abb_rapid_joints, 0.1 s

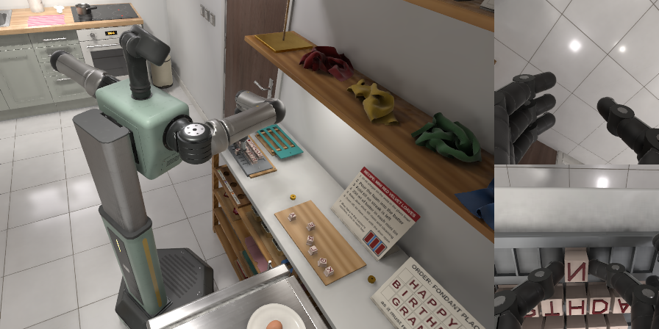R joints 92 14 -109 86 -68 3 91, 540 -32 69, 0 6 -100, 33 94 6, 20, tips 0 -20 144, 23 78 145, 0 18 146, -23 78 145. L joints 47 98 -89 84 -49 9 0, 250 700 -6, -1 0 -100, -19 98 0, 40, tips 0 29 145, 23 -28 147, 0 -28 147, -23 -28 147. Torso joints 804. Base. Camera -474 -857 1104, 60 45 -66, 64 -76 6
T_ROB_R: MoveAbsJ [91.7,14.5,-109.2,86.2,-68.0,3.5,91.1], vmax, fine, tool0;
T_ROB_R: g_MoveTo 20.2;
T_ROB_R: Set_thumb [0.0,-20.4,144.5];
T_ROB_R: Set_index [23.0,78.0,145.3];
T_ROB_R: Set_middle [0.0,17.6,146.3];
T_ROB_R: Set_ring [-23.0,77.7,145.0];
T_ROB_L: MoveAbsJ [46.9,98.5,-88.8,84.2,-49.3,9.3,0.3], vmax, fine, tool0;
T_ROB_L: g_MoveTo 39.9;
T_ROB_L: Set_thumb [0.0,29.5,144.8];
T_ROB_L: Set_index [23.0,-28.1,146.6];
T_ROB_L: Set_middle [0.0,-28.1,146.6];
T_ROB_L: Set_ring [-23.0,-28.1,146.6];
Set_torso [804.0];
Set_base [0.0,0.0,0.0];

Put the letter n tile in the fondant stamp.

T_ROB_R: MoveAbsJ [91.8,14.4,-109.0,86.4,-68.2,3.5,91.3], vmax, fine, tool0;
T_ROB_R: g_MoveTo 25.8;
T_ROB_R: Set_thumb [0.0,-24.9,144.5];
T_ROB_R: Set_index [23.0,81.9,143.4];
T_ROB_R: Set_middle [0.0,21.6,146.4];
T_ROB_R: Set_ring [-23.0,81.8,143.0];
T_ROB_L: MoveAbsJ [46.9,98.4,-88.8,84.0,-49.3,9.4,0.2], vmax, fine, tool0;
T_ROB_L: g_MoveTo 40.0;
T_ROB_L: Set_thumb [0.0,29.3,145.3];
T_ROB_L: Set_index [23.0,-27.4,147.0];
T_ROB_L: Set_middle [0.0,-27.4,147.0];
T_ROB_L: Set_ring [-23.0,-27.4,147.0];
